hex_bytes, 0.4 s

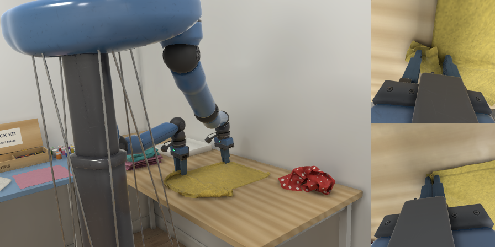R 165 553 1675, 6 100 4, 58 0 -81, 5. L -62 549 1556, 0 100 0, 51 0 -86, 46. Base. Camera 1368, -1 20 98, 100 7 0

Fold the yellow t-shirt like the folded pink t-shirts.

804845801800800800EDB80080080080080080083B800800800
